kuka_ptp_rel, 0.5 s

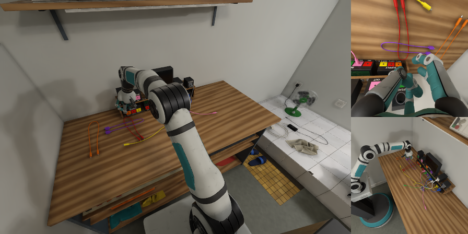R joints -10 39 66 12 63 -44, 751 164 187, 18 22 -96, 63 72 28, 40, tips 0 28 100, 21 -7 147, 17 23 147, -17 23 147, -21 -7 147. Torso joints 583. Base. Camera 19 154 735, 67 -30 -68, -41 -91 0

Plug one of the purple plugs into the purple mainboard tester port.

PTP_REL {A1 -6.40, A2 15.61, A3 -15.65, A4 5.87, A5 4.21, A6 -21.28}
